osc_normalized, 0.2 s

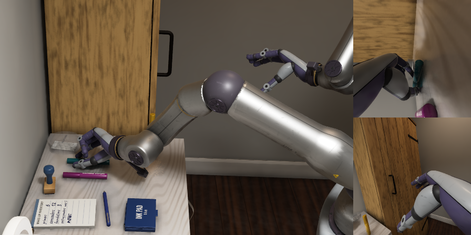R 435 -46 237, 75 38 -54, 64 -63 45, 106, tips 16 -12 136, 28 115 137, 5 116 138, -18 116 134. L 758 356 16, 67 46 -58, -67 71 -21, 8, tips 14 -30 137, 24 -72 138, 6 -36 98, -11 -30 88. Camera -150 1278 843, 48 -74 -47, -82 -57 6

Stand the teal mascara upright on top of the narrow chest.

[0.000, 0.000, 0.000, 0.000, 0.000, 0.000, -1.00, 0.000, 0.000, 0.000, 0.000, 0.000, 0.000, 0.000, 0.000, 0.000, 0.000, 0.000, 0.000, -0.001, 0.001, -0.002, 0.000, 0.000, 0.000, 0.85, 0.007, -0.009, -0.003, 0.000, 0.006, 0.000, 0.000, 0.000, 0.000, 0.000, 0.000, 0.000]
